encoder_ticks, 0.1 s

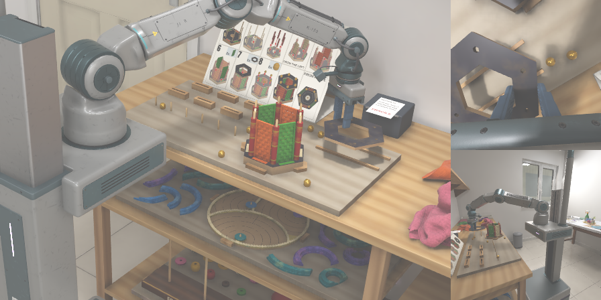R joints 14 72 -40 52 41 67 -18, 657 -346 93, 0 0 -100, 50 87 0, 35. Torso joints 586. Base. Camera -1044 -1118 1027, 72 49 -50, 58 -81 5
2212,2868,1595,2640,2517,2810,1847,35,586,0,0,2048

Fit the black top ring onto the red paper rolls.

2184,2795,1580,2706,2500,2829,1835,0,586,0,0,2048
